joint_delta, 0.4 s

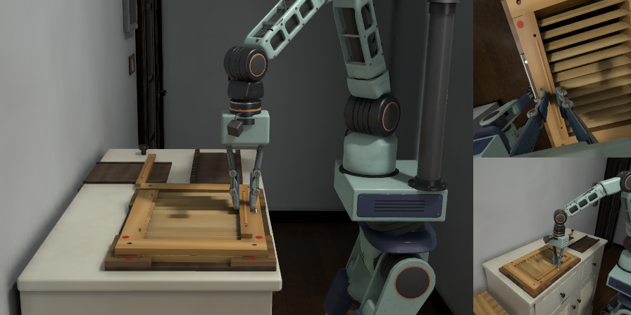R joints -45 17 -2 108 1 54 -48, 353 304 51, 0 0 -100, 100 0 0, 20. Torso joints 409. Base. Camera 389 1626 480, -1 -97 -25, -100 1 1

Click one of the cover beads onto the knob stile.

R500516501506499479502489 B500500500
